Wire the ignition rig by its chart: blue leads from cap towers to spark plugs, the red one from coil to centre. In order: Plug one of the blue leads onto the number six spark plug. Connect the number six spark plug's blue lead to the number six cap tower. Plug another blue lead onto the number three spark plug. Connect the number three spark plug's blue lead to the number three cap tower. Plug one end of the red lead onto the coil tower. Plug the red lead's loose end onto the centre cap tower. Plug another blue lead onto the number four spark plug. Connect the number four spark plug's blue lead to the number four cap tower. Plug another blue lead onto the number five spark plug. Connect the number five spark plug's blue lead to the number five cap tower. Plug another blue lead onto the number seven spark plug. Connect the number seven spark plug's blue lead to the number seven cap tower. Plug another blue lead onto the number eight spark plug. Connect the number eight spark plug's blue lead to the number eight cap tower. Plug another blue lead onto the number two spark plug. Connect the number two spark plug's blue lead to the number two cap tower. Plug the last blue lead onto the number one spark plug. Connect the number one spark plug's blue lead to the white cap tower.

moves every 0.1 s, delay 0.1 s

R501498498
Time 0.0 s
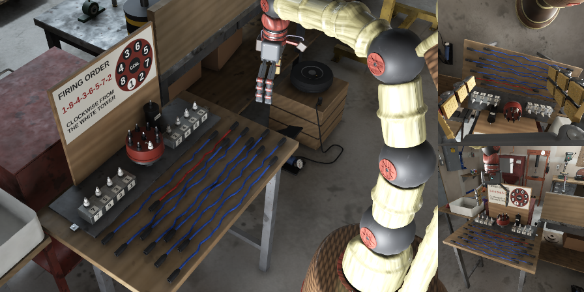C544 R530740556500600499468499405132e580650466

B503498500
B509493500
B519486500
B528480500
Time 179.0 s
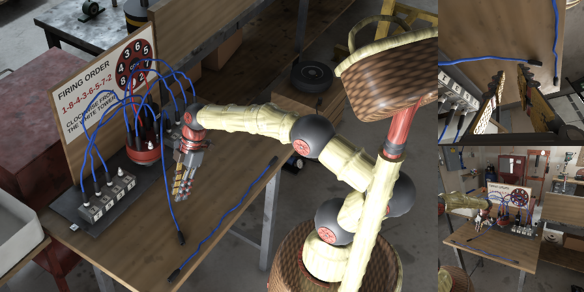C544 R460830527482595474577498437025e551725487

R501511472512460499500
R500510472512460499500
R500510474511460499500
R500509474510461499500
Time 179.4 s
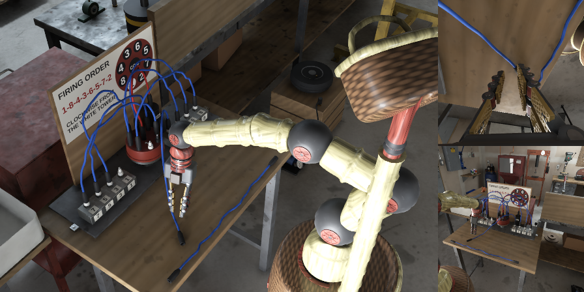C544 R459835516495599485599503489025e549725483

R501508478508467498500
R501506484505475499500
R501503491503485499500
R502500497501493500500
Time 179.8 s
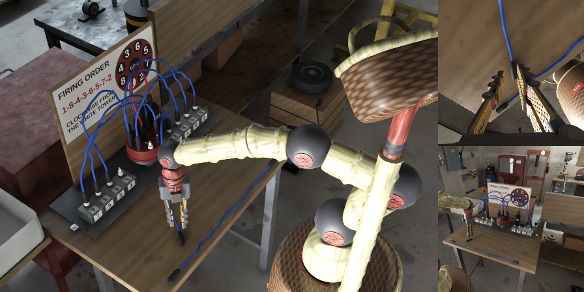C544 R459838509501600493597501525025e548725480

hold
hold
R501499500
hold
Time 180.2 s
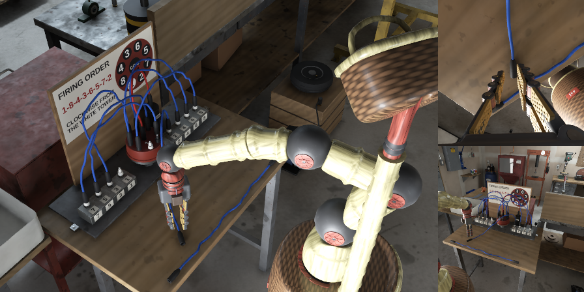C544 R459838508502600494596500528025e548725480

hold
R501499501
R502499502
hold
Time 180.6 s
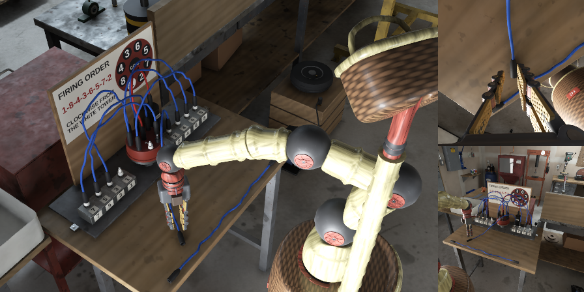C544 R459839509502600494596500528025e548725480

hold
hold
R502507500
R503516499
R504525499
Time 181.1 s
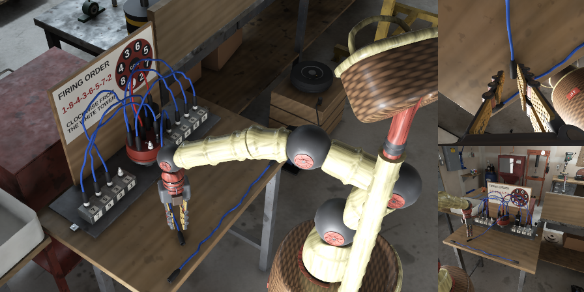C544 R460842509502600493596500528025e547726480

R504527499
R503525499499500500500
R502519499
R501509500
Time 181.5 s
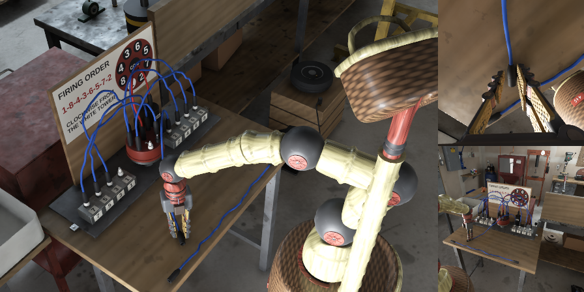C544 R461851508502600493596500528025e543728482

R502502500
hold
hold
hold
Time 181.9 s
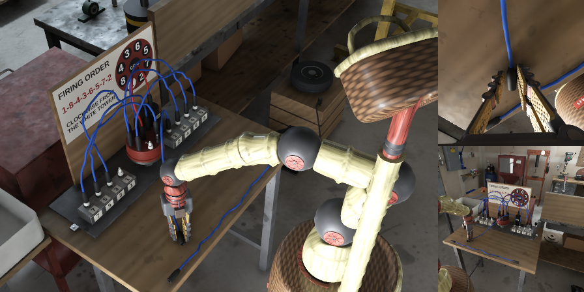C544 R461853508502600493596500528025e543728482

R501499500500500500475
hold
hold
R501498501
hold
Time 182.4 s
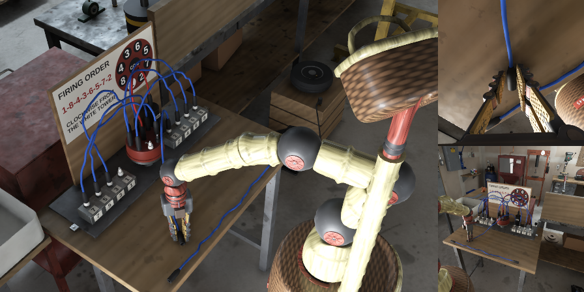C544 R461853508502600493596500528018e543728482

hold
hold
hold
hold
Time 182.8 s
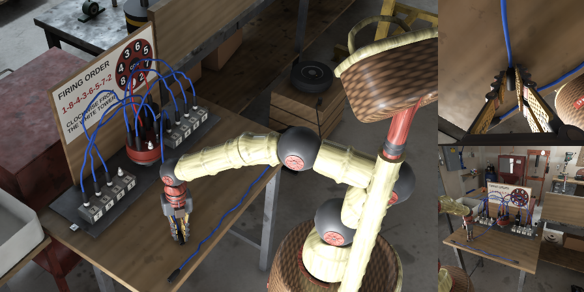C544 R461853508502600493596500528017e543728482

hold
R501493500
R501484501501500500500
R499473509506498499500
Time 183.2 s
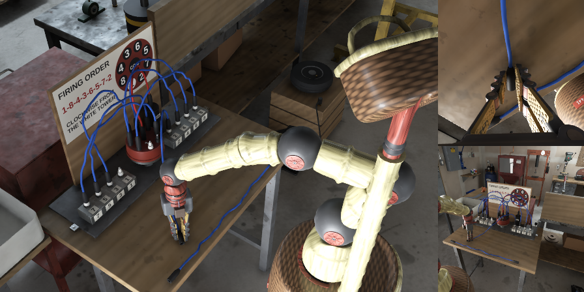C544 R461851508502600493596500528016e544727481

R497466521514497496500
R494465534523495495500
R492468542530495495500
R490471547535495496500
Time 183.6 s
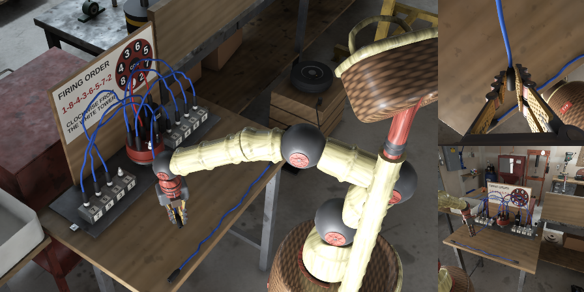C544 R458837522508596526594484532016e544724479

R490471548537495499500
R489471548537494502500
R489471548536493505500
R488470549535493507500
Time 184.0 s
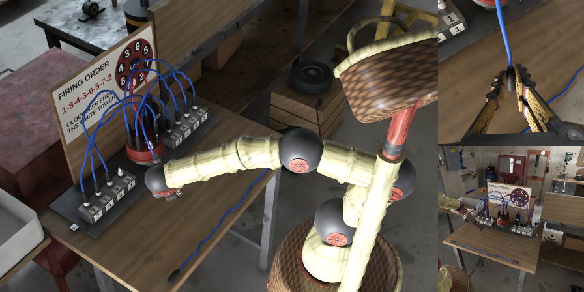C544 R454827539503576565592472529016e544726476

R488470550534491510500
R488469550531489513500
R488469550528488516500
R488468550524486519500
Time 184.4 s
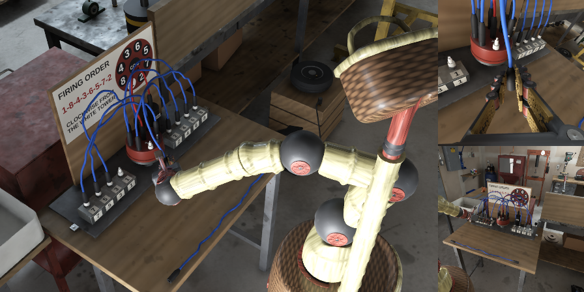C544 R448814562480537591592477530016e545727477

R488469550519484522500
R487473549514483522500
R487481547510484521500
R488494540506487516500
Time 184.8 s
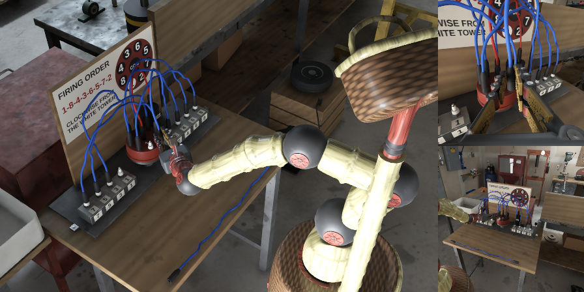C544 R443805579456513589589494545016e545727484

R490507528503492509500
R494511515
hold
R501500500
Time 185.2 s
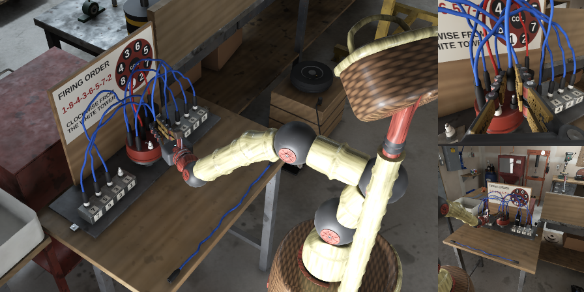C544 R439808587449507586586500551016e542731489

hold
hold
hold
R501506502498500499500
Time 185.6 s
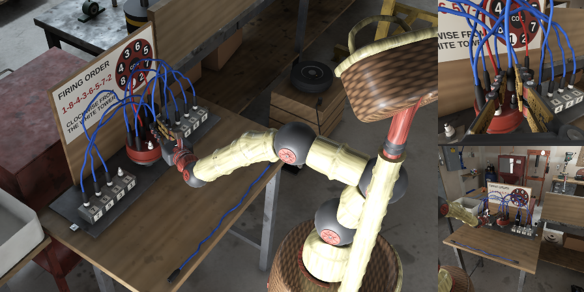C544 R440808587449507586586500551016e542731489

R503511503497499498500
R503515503497499498500
R502515501
R501515500
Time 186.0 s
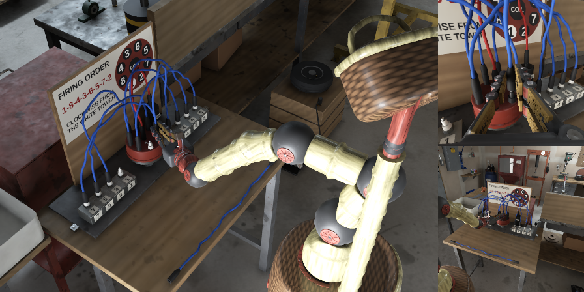C544 R440814588448511585585500552016e540732491

R501516499500500499500
R502520499498500498500
R503525499496500497500
R504528498494500496500
